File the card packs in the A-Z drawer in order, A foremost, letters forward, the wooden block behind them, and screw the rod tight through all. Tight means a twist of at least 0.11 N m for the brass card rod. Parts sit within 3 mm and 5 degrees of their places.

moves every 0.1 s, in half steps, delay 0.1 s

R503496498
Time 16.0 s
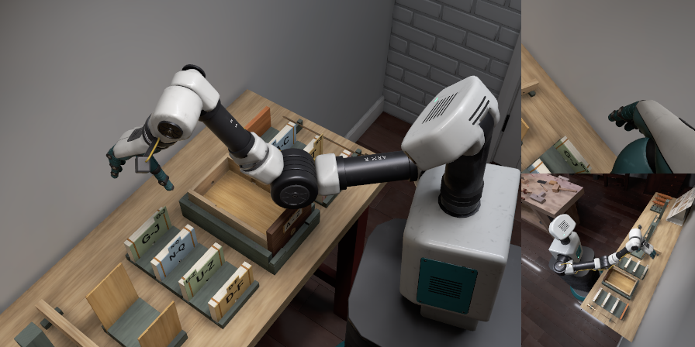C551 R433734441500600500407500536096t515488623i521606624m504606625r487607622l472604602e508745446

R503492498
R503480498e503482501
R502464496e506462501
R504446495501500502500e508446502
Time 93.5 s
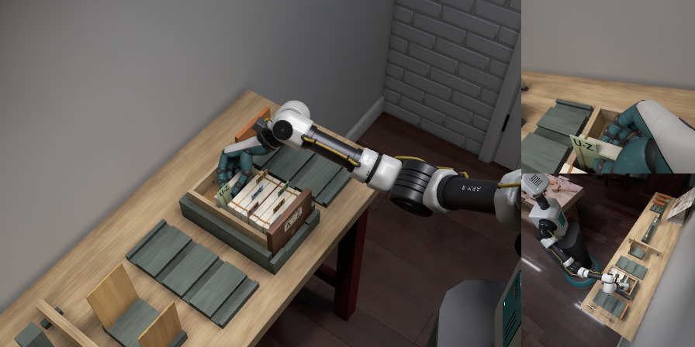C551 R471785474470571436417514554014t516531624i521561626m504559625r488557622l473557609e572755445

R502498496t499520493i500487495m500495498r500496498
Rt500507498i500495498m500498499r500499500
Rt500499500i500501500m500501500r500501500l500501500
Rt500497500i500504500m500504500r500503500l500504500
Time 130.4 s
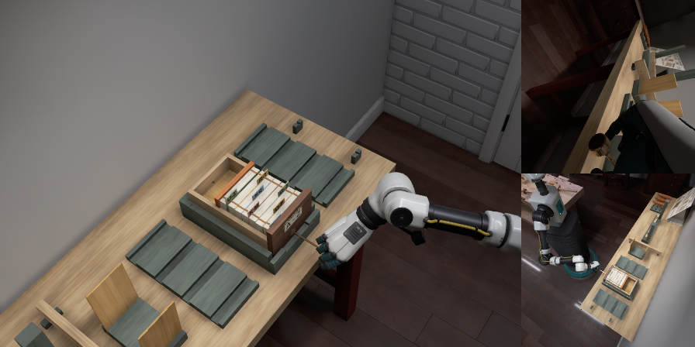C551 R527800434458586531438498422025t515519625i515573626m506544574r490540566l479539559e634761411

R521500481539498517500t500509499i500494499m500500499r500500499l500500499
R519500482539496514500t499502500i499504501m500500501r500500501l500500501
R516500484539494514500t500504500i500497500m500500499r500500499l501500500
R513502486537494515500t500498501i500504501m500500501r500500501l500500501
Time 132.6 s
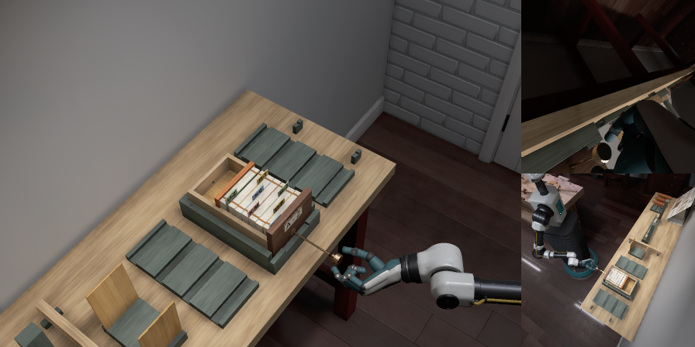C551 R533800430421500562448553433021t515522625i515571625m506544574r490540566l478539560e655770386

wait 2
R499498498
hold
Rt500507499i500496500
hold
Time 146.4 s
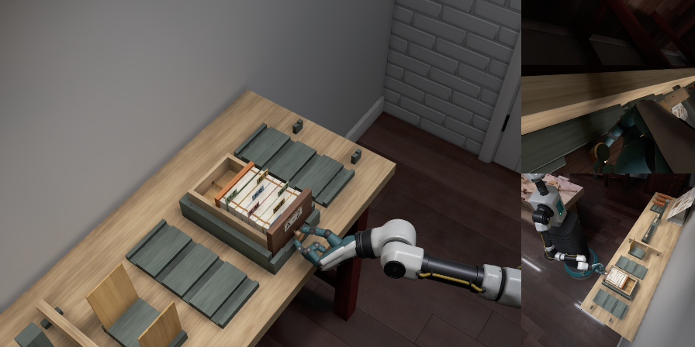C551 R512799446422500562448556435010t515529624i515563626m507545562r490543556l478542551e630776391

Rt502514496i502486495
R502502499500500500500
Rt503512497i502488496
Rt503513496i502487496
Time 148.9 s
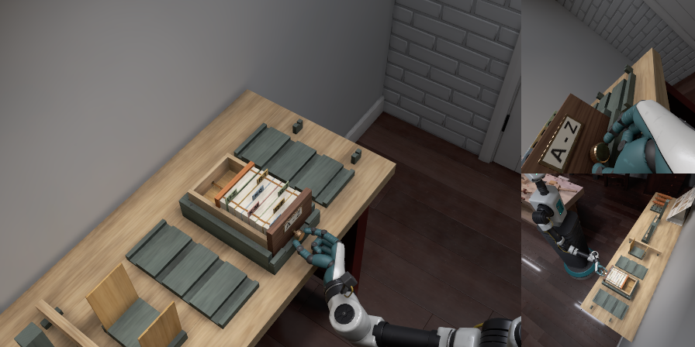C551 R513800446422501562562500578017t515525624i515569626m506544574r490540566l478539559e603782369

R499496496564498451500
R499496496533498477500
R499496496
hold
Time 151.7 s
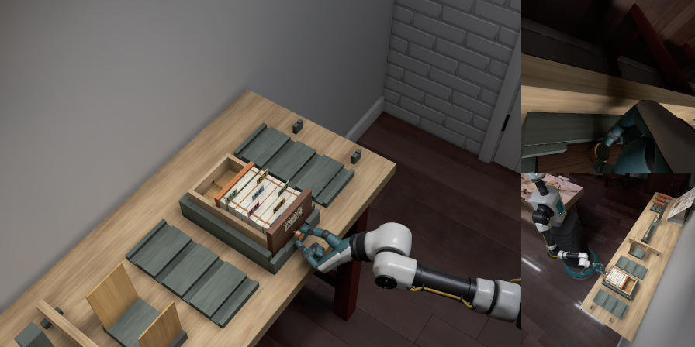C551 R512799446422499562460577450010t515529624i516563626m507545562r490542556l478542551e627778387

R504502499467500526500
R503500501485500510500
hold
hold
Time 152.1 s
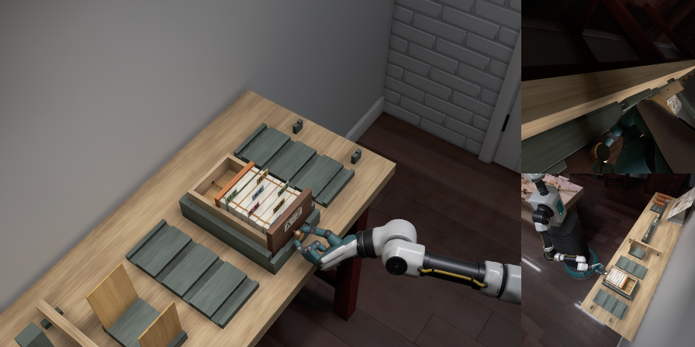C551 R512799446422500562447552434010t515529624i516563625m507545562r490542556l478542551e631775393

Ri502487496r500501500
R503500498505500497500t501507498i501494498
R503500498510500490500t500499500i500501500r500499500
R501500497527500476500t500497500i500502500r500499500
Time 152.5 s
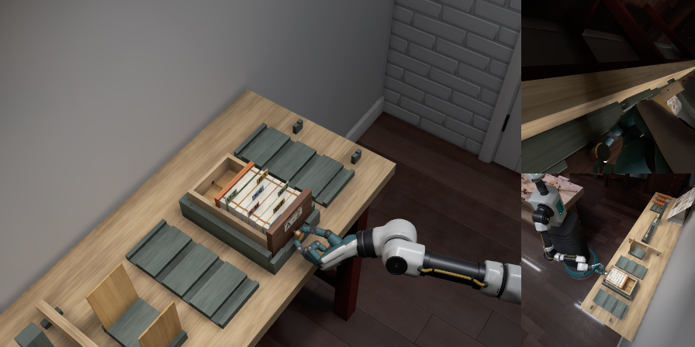C551 R512799446422499562447554434011t515529624i515564626m507545562r490543556l478542551e631775392

R501500497545500464500t500496500i500503500
R499496498559500455500t501497500i500503500
R499494498569500445500
R499496498579502438500t501500500i500502500m500499505r500500503l501498502
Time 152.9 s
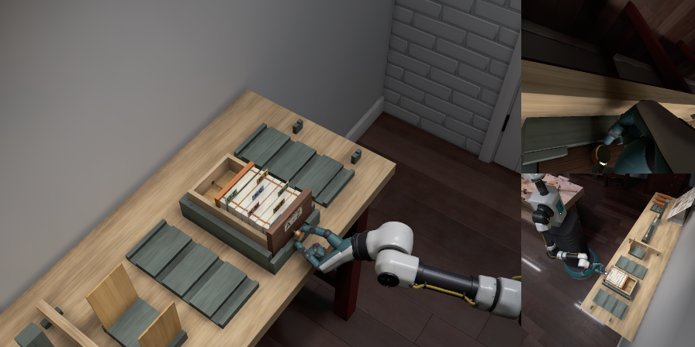C551 R513800446421500562465583456017t515524624i515567626m507545562r490542556l478542551e627778386

R499496498585502434500t500501500m500498507r500499504l501497503
R499496498586502431500m500499508r500499507l500498505
R499496498583502433500m500500506
R499496498584502435500m500500502r500500504l500500502
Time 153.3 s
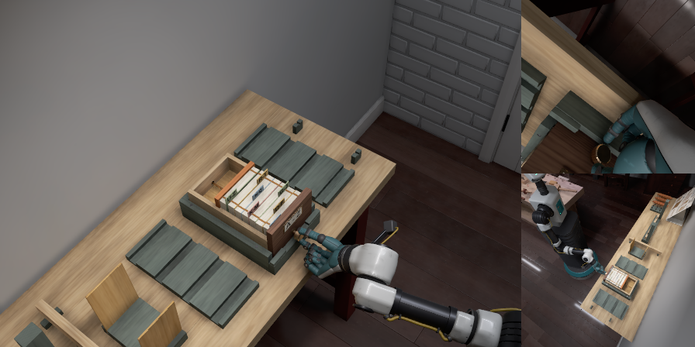C551 R513800446421500562508599510017t515525624i515569626m507543570r490540562l478539556e614783372

R499498498582500436500m499500502r500500502l501500502
R499498496581500437500m499500502r500500502
R499496496579500438500l501500502
R499496496582500436500
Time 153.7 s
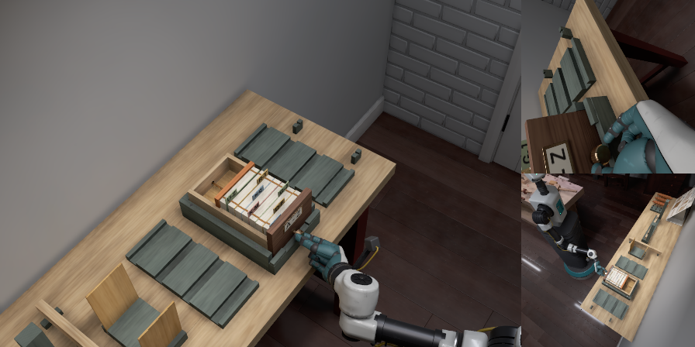C551 R513800446421500562546568558016t515525624i515569626m506543573r490540565l479539558e606783364

R499496498585500434500l500500501
R499494498589500431500
R499494498588498430500
R499494498589498429500
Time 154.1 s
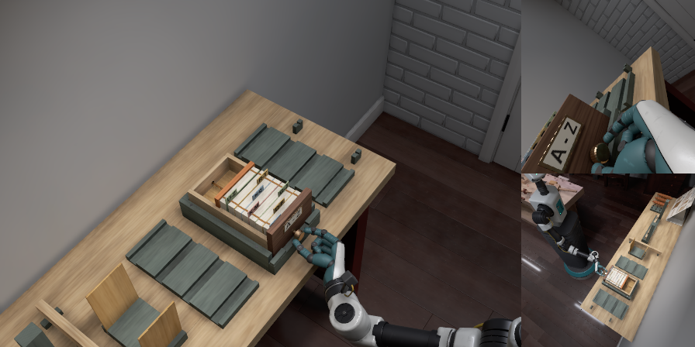C551 R513800446422500562562501578017t515525624i515569626m506543574r490541566l479539559e603782368

R498496497579498438500
R499496496550498463500
hold
R501496497503500498500
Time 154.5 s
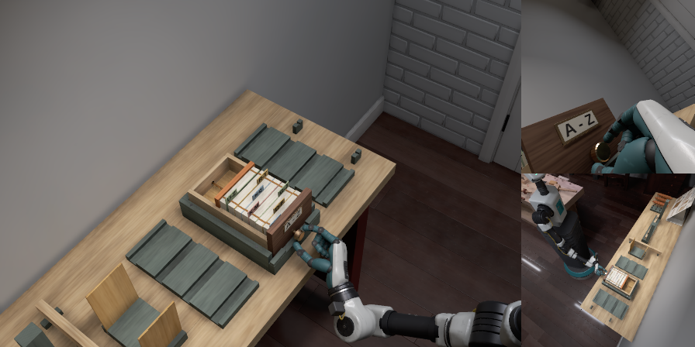C551 R512800446421500562553448567017t515525624i515569626m506543574r490541566l478539559e601780376

R501496497
hold
Rt500503500i500497500
Rt500505500i500494500
Rt500505500
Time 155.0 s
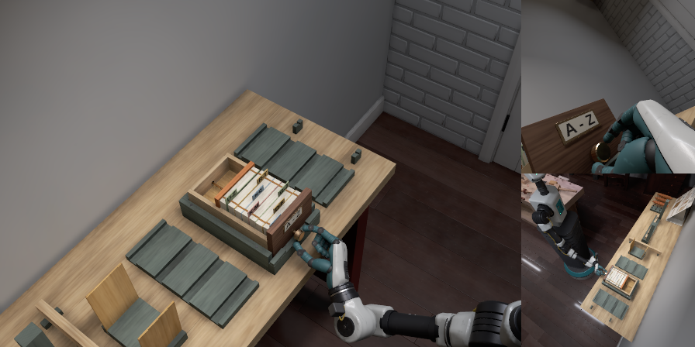C551 R512800446422500562553447567014t516526624i516568626m506543574r490541566l478539559e601780376

R501496497497500502500t500505500i500494500
R501496497495500503500t500502499i500496499
R499496498485500513500t500507498i501491497m500500499r500500499l500500499
R499496498473500524500t501513496i502486495m500500497r500500497l501500497
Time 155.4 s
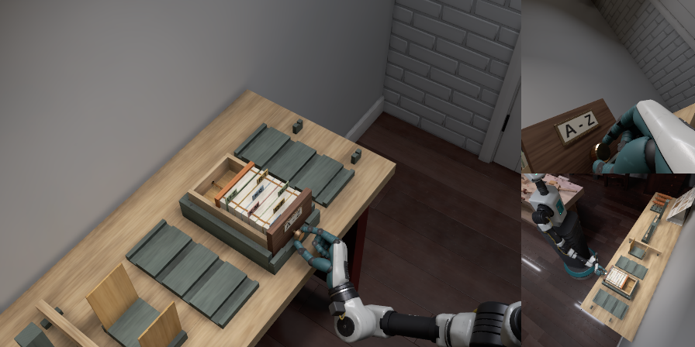C551 R513800446422500562554452569010t515529624i515564626m506543574r490541566l478539559e601780375

R501498497449500542500t502515496i502486496
R501498497424500559500m500500497r500500497l501501497
R501498497411500571500t503512497i501489497m500500497r500500497
R501496497411500571500t502508498i500493498m500500497l501501498
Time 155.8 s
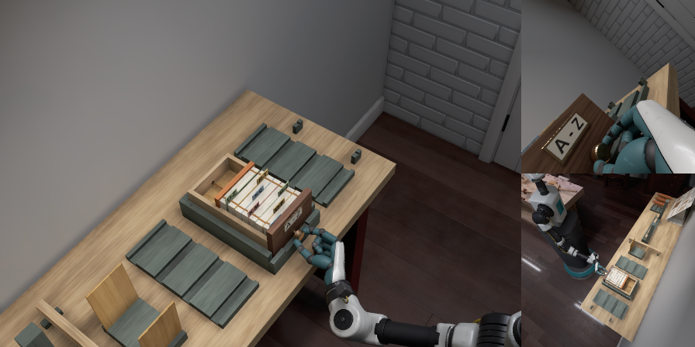C551 R512800446421500562562498579009t514529624i516564625m506544570r490540562l479539555e603782370

R501496497414500569500m500500497r500500497l500501498
R502498499416500565500t503507498i501494498m500500497
R502498499418500564500m500500497r500501498l500501499
R501498497419500563500m500501498
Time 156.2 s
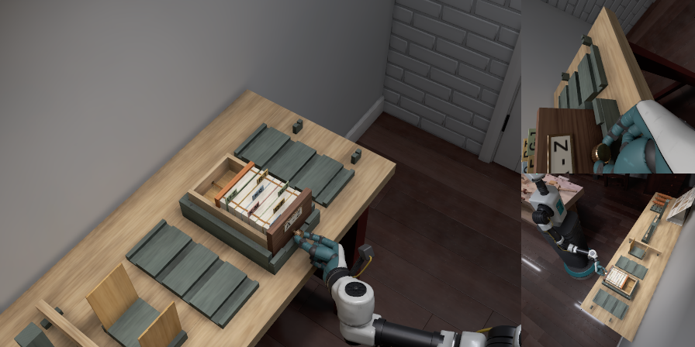C551 R512799446421500562546567559010t514529624i515564625m506544566r490541559l479541553e605783365

R501498497419500563500t503508498r500501499
R501498497419500563500t503510498i501491498m500501499r500501498l500500499
R502498496416500565500t503511497i501490497
R502498496415500566500t503512497i501488497m500500499l500501499
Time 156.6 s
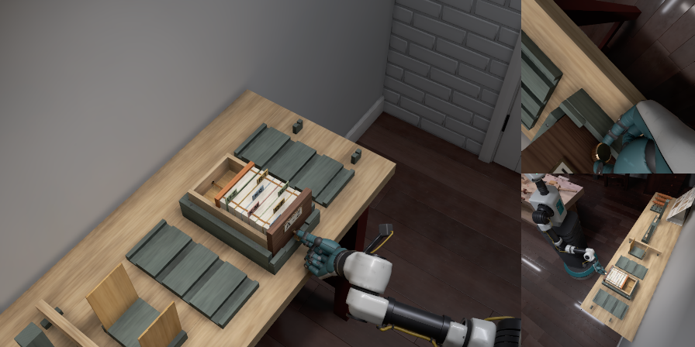C551 R512799446422499562503600505010t515529624i515564625m506545564r490542557l478541552e613783371

R501498497413500567500t503514496i502487496m500500499r499501499l500501499
R502498499416498565500i502486496
R503498498424498559500
R503500498435498550500m500500499
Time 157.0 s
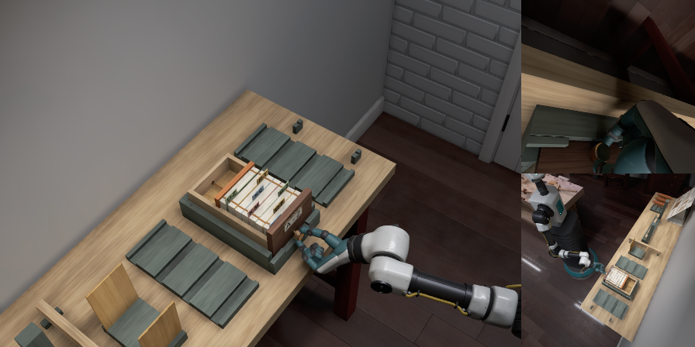C551 R512799446422499562462579453010t516529624i515564625m506545563r489543556l478542551e626779386

R502500499441500545500
R503500498460500530500
hold
hold
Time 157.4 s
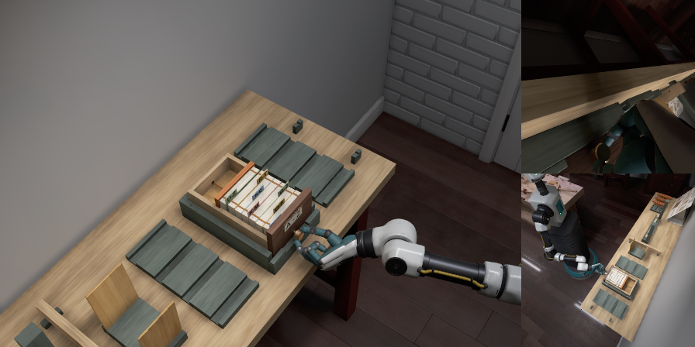C551 R512799446422500562447553434010t515529624i515563625m506545562r489543556l478542551e631775392

R502500499500500500500
hold
hold
R502498496503500498500t501509498i501492498
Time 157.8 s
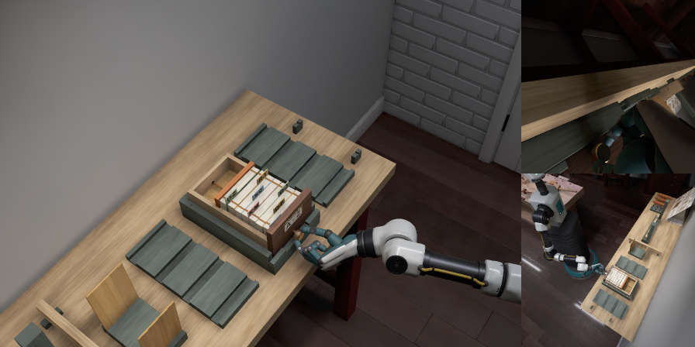C551 R512799446422500562447553434010t515529624i515563625m506545562r489543556l478542551e631775393

R502498496509500492500t500502500i500499500
R501500497527500476500t500498500i500502500
R501498497545500464500t500497500i500503500
R501496497559500455500t500497500i500503500
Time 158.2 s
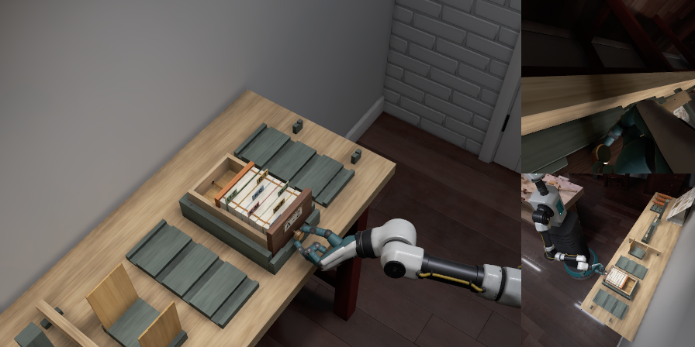C551 R513800446421500562453565440013t515527625i515565626m506545562r489543556l478542551e630776391

R499494498570500447500
R499496498579502438500i500502500m500499503r500499502l500499501
R497496499584502432500m500499507r500498504l501498505
R499496498586502431500m500498507r500499503l500499503
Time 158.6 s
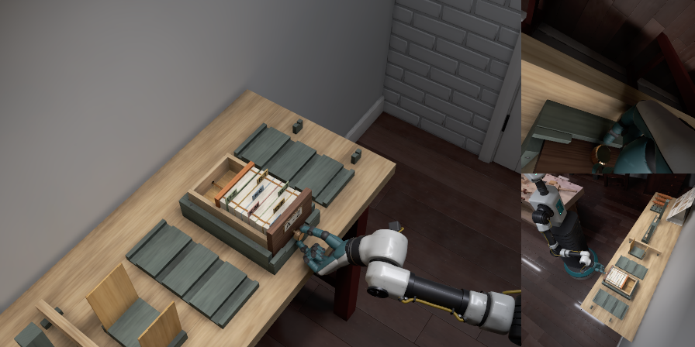C551 R513800446421500562484597480017t515525625i515568626m506544564r490542558l478541552e621781380

R499496498584502432500m500500505r500499506l501498503
R499496498584502435500m500500502l501498503
R499494498584500435500m500500502r500499505
R498496497582500436500m500500502r500500502
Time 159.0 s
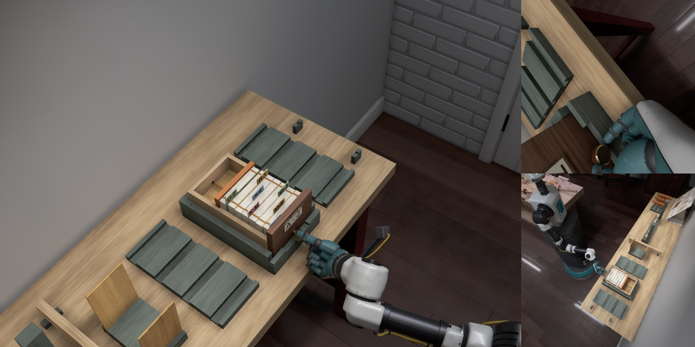C551 R513800447422500562529589536017t515525625i515569626m506543570r490540564l479539557e609783367

R498496497581500437500m500500502r500500502l500500501
R499496496582500436500m500500502l500500501
R499496496585500434500
R498494497587498433500m500501502l500501501
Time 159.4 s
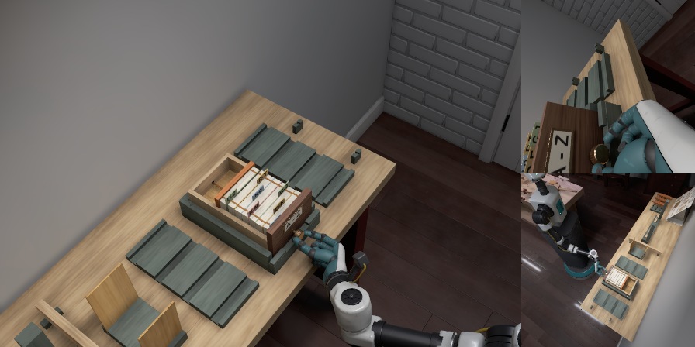C551 R513800446422501562558538572016t515525625i515569626m506543573r490540566l478538558e604783365

R499494498589498431500
R501494497589500429500
R499496496581500437500
R499496496550498460500
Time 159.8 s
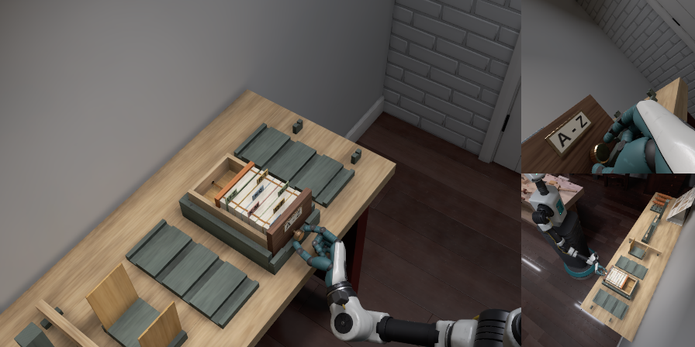C551 R513800446422501563558464573017t515525625i515569626m506543574r490540566l478539559e602781372

hold
hold
hold
hold
Rt500506500i500494500
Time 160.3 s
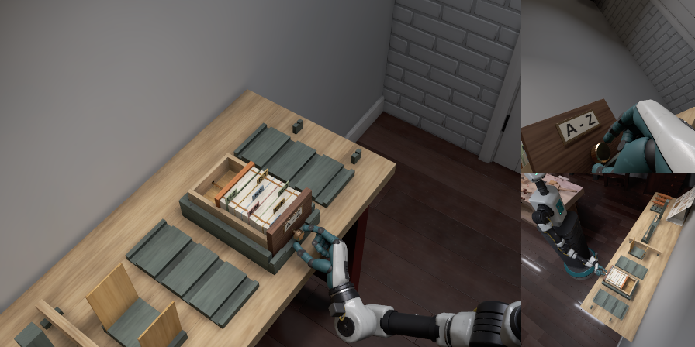C551 R512800446421501562552447567017t515525625i515569626m506543574r490540566l478539559e601780376

R499496498498500501500
R499496498498500504500t500506500i500494500
R501496497493500507500t500501499i500497499
R501498497481500515500t501506498i501492498m500500499r500500499
